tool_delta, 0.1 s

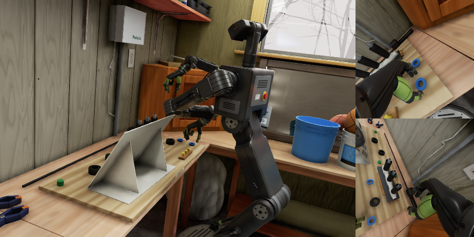R -5 254 1742, -1 100 0, -95 -1 -32, 35, tips 15 22 124, 24 72 126, 6 72 126, -10 40 66, -22 39 60. L 156 526 1665, 0 100 0, 89 0 -45, 49, tips 15 -15 124, 23 -78 125, 6 -79 125, -10 -40 66, -22 -39 60. Base. Camera 584, 3 24 97, 99 -12 0

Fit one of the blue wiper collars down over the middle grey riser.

R500500500500500500499t500500500i500500500m500500500r500500500l501501499 L500500503500500500499t500500500i500500500m500500500r500500500l500500500 B500500500
